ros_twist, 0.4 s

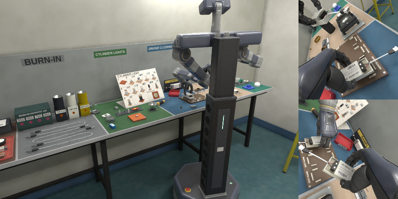R 483 -152 189, 0 0 -100, 50 86 0, 39, tips 15 19 124, 24 73 125, 6 73 125, -10 42 56, -22 42 51. L 425 27 68, 0 0 -100, -34 94 0, 39, tips 14 -19 125, 23 -73 125, 6 -73 126, -10 -43 56, -22 -42 51. Base. Camera -1352 673 733, 92 -15 -36, -17 -98 -3

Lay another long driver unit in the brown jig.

right_twist: {linear: {x: 0.000, y: 0.000, z: 0.000}, angular: {x: 0.00, y: 0.00, z: 0.00}}
right_gripper: {position: 0.024}
right_thumb: {thumb_x: 0.000, thumb_y: 0.000, thumb_z: 0.000}
right_index: {index_x: 0.000, index_y: 0.000, index_z: 0.000}
right_middle: {middle_x: 0.000, middle_y: 0.000, middle_z: 0.000}
right_ring: {ring_x: 0.000, ring_y: 0.000, ring_z: 0.000}
right_little: {little_x: 0.000, little_y: 0.000, little_z: 0.000}
left_twist: {linear: {x: 0.006, y: -0.006, z: -0.039}, angular: {x: -0.03, y: 0.00, z: 0.02}}
left_gripper: {position: 0.024}
left_thumb: {thumb_x: 0.003, thumb_y: 0.002, thumb_z: 0.001}
left_index: {index_x: 0.000, index_y: 0.000, index_z: 0.000}
left_middle: {middle_x: 0.000, middle_y: 0.000, middle_z: 0.000}
left_ring: {ring_x: 0.000, ring_y: 0.000, ring_z: 0.000}
left_little: {little_x: 0.000, little_y: 0.000, little_z: 0.000}
cmd_vel: {linear: {x: 0.000, y: 0.000}, angular: {z: 0.000}}
